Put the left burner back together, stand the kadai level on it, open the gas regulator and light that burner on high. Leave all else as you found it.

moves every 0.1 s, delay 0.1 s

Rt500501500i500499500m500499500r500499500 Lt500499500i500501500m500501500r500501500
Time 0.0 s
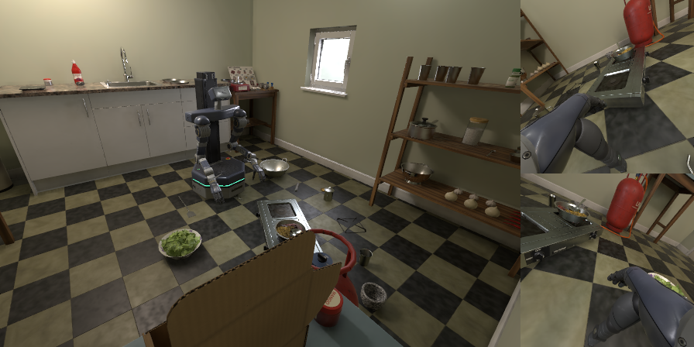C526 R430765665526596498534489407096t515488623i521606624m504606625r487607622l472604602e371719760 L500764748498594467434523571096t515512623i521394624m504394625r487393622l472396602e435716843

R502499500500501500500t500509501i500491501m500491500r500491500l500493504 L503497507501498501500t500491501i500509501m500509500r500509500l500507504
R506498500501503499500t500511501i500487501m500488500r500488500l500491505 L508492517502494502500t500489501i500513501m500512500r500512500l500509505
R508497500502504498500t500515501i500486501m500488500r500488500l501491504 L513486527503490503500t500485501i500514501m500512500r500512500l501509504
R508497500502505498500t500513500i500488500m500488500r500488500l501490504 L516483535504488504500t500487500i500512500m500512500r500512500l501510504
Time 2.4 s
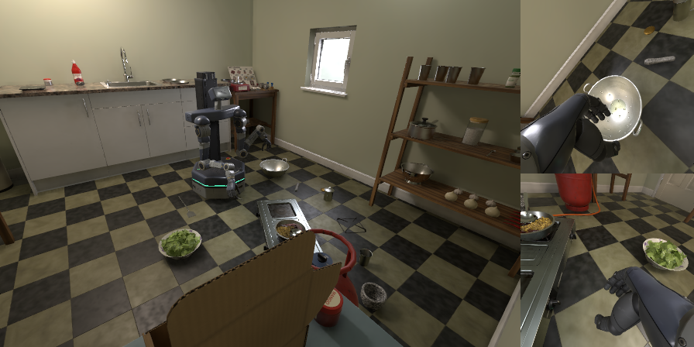C526 R464756665545589501472515405050t515515624i521579625m504579625r488580622l472582609e387724737 L518727849476597494414476454050t515485624i521421625m504420625r488420622l472418609e463723811

R515496500504508497500 L482495540506485505500
R515495500504508498500 L482495540506484505500
R514495501503507498500 L481495540506484506500
R514496501503507497500 L481494540506485506500
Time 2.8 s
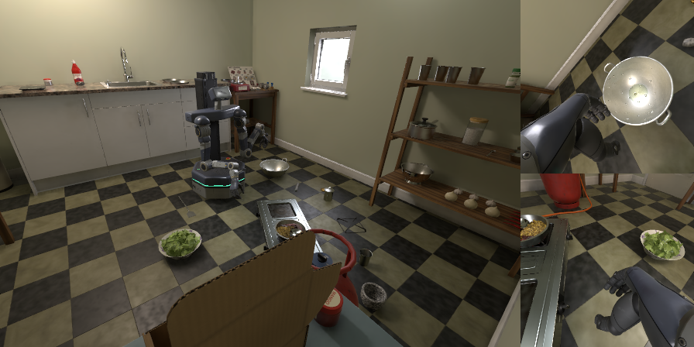C526 R471754665549587500462521410050t515515624i521579625m504579625r488580622l472582609e392723732 L510724866469595495430474433050t515485624i521421625m504420625r488420622l472418609e474722811

R514496500503508497500 L481494540506485506500
R514496500503508498500 L482495540506485506500
R512496500503506498500 L482495540506485505500
R510496500503505498500 L482495539506485505500
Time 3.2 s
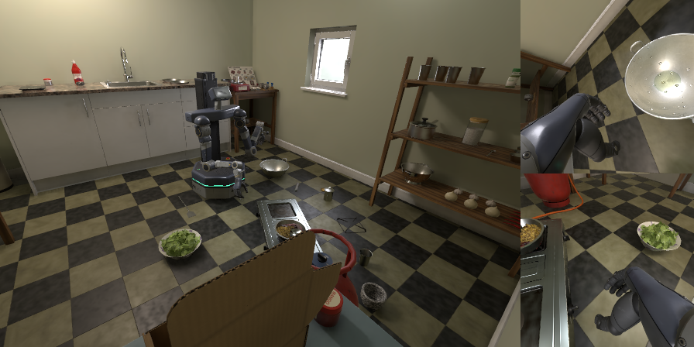C526 R477753665552586498453527416050t515515624i521579625m504579625r488580622l472582609e398722727 L502722884462592494451474417050t515485624i521421625m504420625r488420622l472418609e485718815

R508497500503505498500 L484495535505487505500
R509497500502504498500 L488496528505490504500
R506498500501503499500 L492497518504494503500
hold
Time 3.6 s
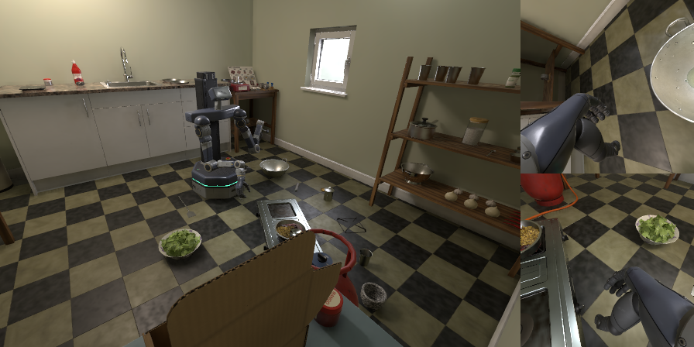C526 R481752665553584498448531420050t515515624i521579625m504579625r488580622l472582609e401721725 L496721896458590493466477409050t515485624i521421625m504420625r488420622l472418609e491715821

L500499502
hold
hold
L504500493499500499500
R498500499 L510501482498500497500
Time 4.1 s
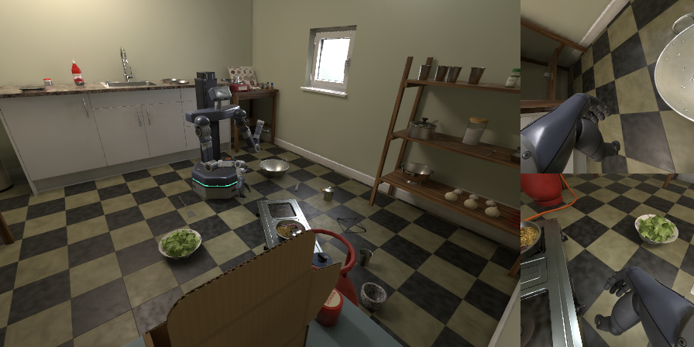C526 R481751665554584498448531420050t515515624i521579625m504579625r488580622l472582609e402721725 L496721896457590493466477409050t515485624i521421625m504420625r488420622l472418609e491716820

R497501499500499500500 L517502471497501496500
R497500499 L523503462496502495500
R497500499500499500500 L526503458496502495500
R497500499 L527504456496501495500
